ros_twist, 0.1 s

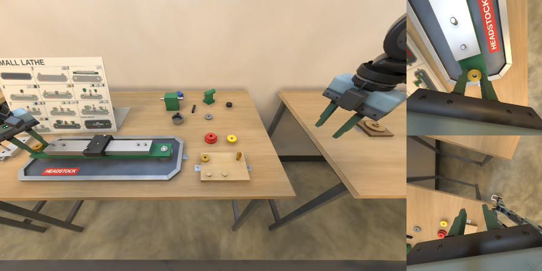R 467 -336 190, 1 1 -100, -89 -46 -1, 37. L 504 583 68, 2 0 -100, -86 50 -1, 28. Base. Head 0 46. Camera 199 1 441, 69 0 -72, 0 -100 0

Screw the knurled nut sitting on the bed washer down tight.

right_twist: {linear: {x: 0.000, y: 0.000, z: 0.000}, angular: {x: 0.00, y: 0.00, z: 0.00}}
right_gripper: {position: 0.037}
left_twist: {linear: {x: 0.000, y: 0.000, z: 0.000}, angular: {x: 0.01, y: -0.02, z: -2.14}}
left_gripper: {position: 0.000}
cmd_vel: {linear: {x: 0.000, y: 0.000}, angular: {z: 0.00}}
head: {pan: 0.00, tilt: 0.00}
